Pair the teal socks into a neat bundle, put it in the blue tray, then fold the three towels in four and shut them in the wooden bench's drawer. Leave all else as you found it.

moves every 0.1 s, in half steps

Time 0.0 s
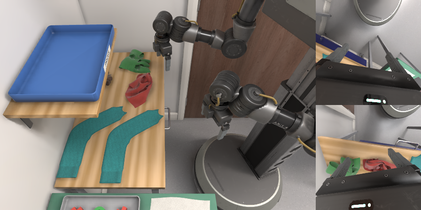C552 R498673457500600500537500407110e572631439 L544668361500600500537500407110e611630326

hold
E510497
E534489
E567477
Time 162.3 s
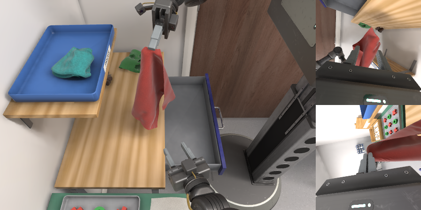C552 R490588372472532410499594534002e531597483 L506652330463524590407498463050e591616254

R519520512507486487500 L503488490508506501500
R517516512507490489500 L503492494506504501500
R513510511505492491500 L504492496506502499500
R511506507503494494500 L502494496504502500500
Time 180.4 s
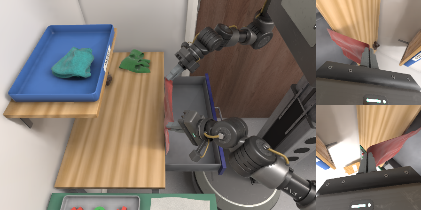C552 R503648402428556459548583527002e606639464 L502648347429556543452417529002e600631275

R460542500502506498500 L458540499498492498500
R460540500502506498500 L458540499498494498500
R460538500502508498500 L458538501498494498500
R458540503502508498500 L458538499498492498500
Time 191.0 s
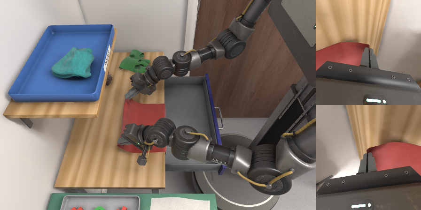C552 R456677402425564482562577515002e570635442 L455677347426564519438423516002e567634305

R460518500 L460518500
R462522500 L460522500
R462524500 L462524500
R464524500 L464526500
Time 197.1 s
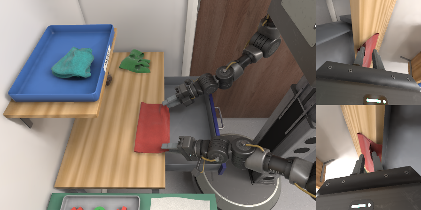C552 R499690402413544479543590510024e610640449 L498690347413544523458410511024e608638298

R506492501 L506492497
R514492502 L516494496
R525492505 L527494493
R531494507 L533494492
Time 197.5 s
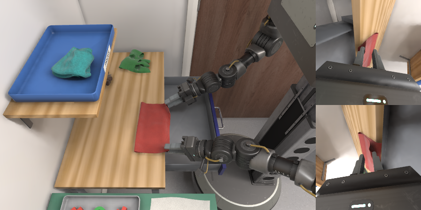C552 R503689403413544479543590510024e613640450 L502689346413544523458410511024e610638296

R533494506 L531494493
R527494507 L523492493
R515496506 L514496496
hold
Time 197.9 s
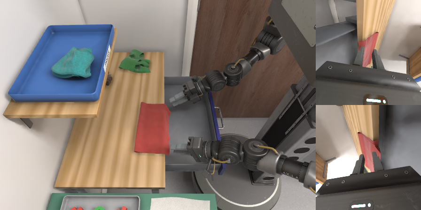C552 R507688404413544479543590510024e618639453 L507688345413544523458410511024e615636294

hold
hold
hold
hold
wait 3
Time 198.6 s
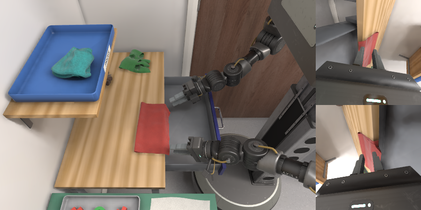C552 R507688404413544479543590510024e618639453 L507688345413544523458410511024e615636294

R507498509500502500500 L500492502504494498500
R512496519500504498500 L501486506510488495503
R515496530502506496500 L503480512513484493500
R514496539502506496503 L504476516515482490500
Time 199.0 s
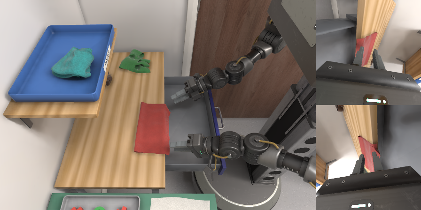C552 R510687409413546482545589509024e620638454 L507685347413546519453412501027e617637297

R513494547500506496500 L502474520517480490500
R512496553499508494500 L500472522517478490500
R510496557501508494500 L501472526519476488500
R511496561501508494500 L501472530519476488500
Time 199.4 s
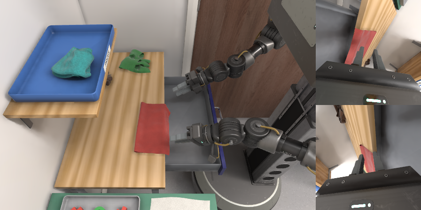C552 R512686420414549487549587507027e624637460 L507679352415551511448417481027e620638308

R511496565501510494500 L502476532519476488503
R509496565502510496500 L501480530519476488500
R507496562500510496500 L499484530521476488500
R509498559501508494503 L499490530519478490500
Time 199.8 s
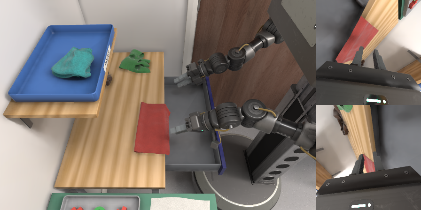C552 R514685433415552493552585503027e627634467 L507675358418557505446426460030e621638324

R508496555501508494500 L498496532517478490500e489496562
R505496550502508496500 L497500530517480490500e479498545
R503498530 L496500521511488493500e475504511
R501500510500502498500 L499500506e474508481
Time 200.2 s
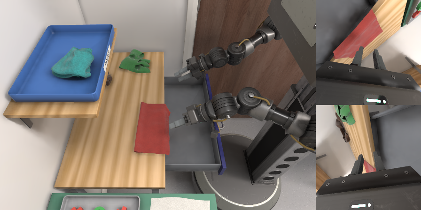C552 R515685442417555497555584502030e629633472 L507674364421562501447434447030e617638332

R500500500 L500500500500498500503e475508471
R501498510500504498500 L495502513506490495500e474502503
R503498524502506498500 L491504529513484493500e469498532
R502500522 L491502529511486493500e463502514
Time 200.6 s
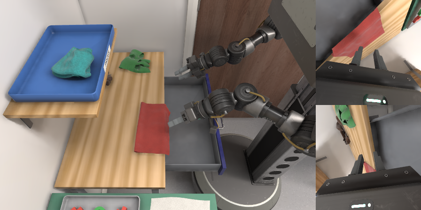C552 R516684445417556499556583500030e629632473 L506675367423564499449439439033e611638332

Le461508478
R500500500 Le459510458
R500498498500500500500 Le459508454
R500498502 L497502508506496497500e462502484
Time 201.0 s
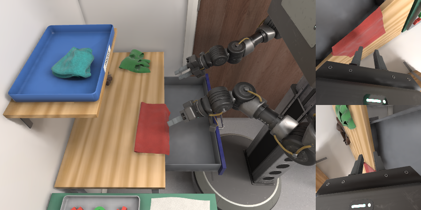C552 R516684445417556499556583500030e630632474 L506675368424565498450440438033e603640327

R501500510500504498500 L490506533513486493500e462496524
R499502512 L486506536513484493500e466494538
L492504521508490495500e471498513
R500500500 Le470502485
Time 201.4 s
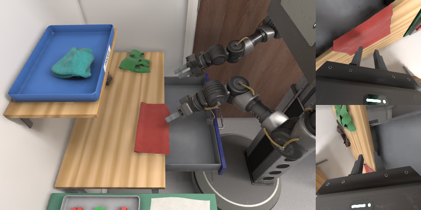C552 R515685447418557500557582499030e629632474 L504676374427568497453447429033e596639331

L498502504504496498500e471500491
L489506525511488493500e471492525
L484506540515484490500e462490538
L489504527e457492509
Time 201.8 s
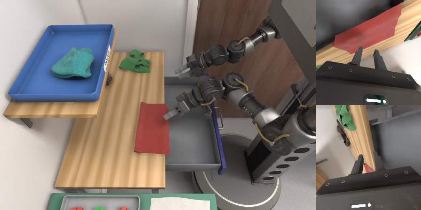C552 R516685447418557500557582499030e630632474 L502677379431572496457454422033e589638333

L497502508502496498500e453496479
Le452496469
L500500498502500500503e455496475
L490504517508492495500e466492506
